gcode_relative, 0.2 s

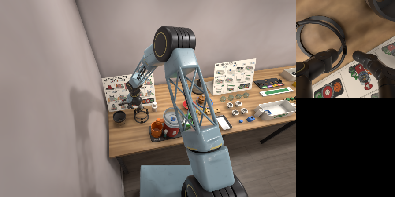R 675 305 86, 3 5 -100, 45 89 6, 26, tips 0 -26 176, 30 125 157, 0 23 178, -30 122 159. Base. Camera 18 203 984, 65 -1 -76, -1 -100 0

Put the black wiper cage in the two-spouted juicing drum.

G91 G1 X-0.8 Y0.8 Z-11.3 A0.0 B0.0 C0.0 S26.5
